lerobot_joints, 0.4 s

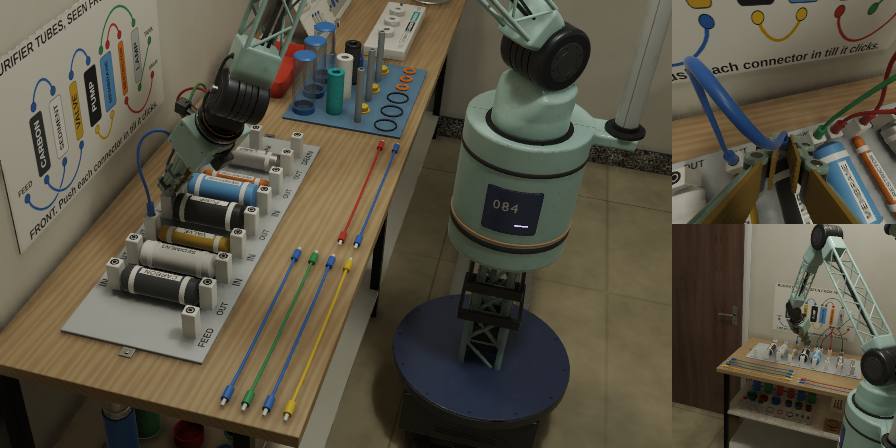R joints 46 42 114 -77 34 139, 439 -686 98, -24 -54 -81, -91 41 0, 13. Torso joints 155. Base. Camera 1765 -29 1075, -79 -18 -59, -26 96 5
{"j1.pos": 45.8, "j2.pos": 42.4, "j3.pos": 113.8, "j4.pos": -77.2, "j5.pos": 34.2, "j6.pos": 138.6, "grip.pos": 8, "t1.pos": 154.9, "forward.pos": 0.0, "left.pos": 0.0, "turn_left.pos": 0.0}

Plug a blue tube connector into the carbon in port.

{"j1.pos": 45.7, "j2.pos": 42.3, "j3.pos": 113.9, "j4.pos": -77.5, "j5.pos": 34.4, "j6.pos": 139.0, "grip.pos": 13, "t1.pos": 155.1, "forward.pos": 0.0, "left.pos": 0.0, "turn_left.pos": 0.0}
